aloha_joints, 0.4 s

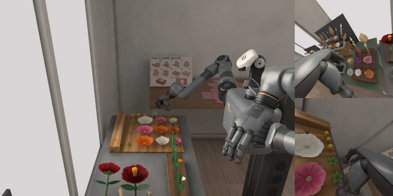R joints 76 123 -108 134 43 -54 97, 430 -500 88, -1 0 -100, 68 -74 0, 27, tips 18 16 107, 27 76 109, 6 44 75, -13 40 67. L joints 106 136 -58 103 -84 107 -155, 299 478 472, 0 0 -100, -82 -58 -1, 96, tips 17 13 122, 29 -106 123, 6 -107 125, -18 -107 121. Torso joints 584. Base. Camera 594 1067 910, -3 -91 -42, -100 4 -1
[1.857, 2.366, -1.009, 1.805, -1.474, 1.864, -2.702, 1.00, 0.017, 0.013, 0.122, 0.029, -0.106, 0.123, 0.006, -0.107, 0.125, -0.018, -0.107, 0.121, 1.326, 2.155, -1.878, 2.344, 0.743, -0.936, 1.694, 0.28, 0.018, 0.016, 0.107, 0.027, 0.076, 0.109, 0.006, 0.044, 0.075, -0.013, 0.040, 0.067, 0.584, 0.000, 0.000, 0.000]

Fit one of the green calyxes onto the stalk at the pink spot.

[1.858, 2.367, -1.010, 1.806, -1.473, 1.864, -2.702, 1.00, 0.017, 0.013, 0.122, 0.029, -0.106, 0.123, 0.006, -0.107, 0.125, -0.018, -0.107, 0.121, 1.289, 2.174, -1.920, 2.310, 0.680, -0.861, 1.718, 0.28, 0.018, 0.016, 0.107, 0.027, 0.076, 0.109, 0.006, 0.044, 0.075, -0.013, 0.040, 0.066, 0.584, 0.000, 0.000, 0.000]
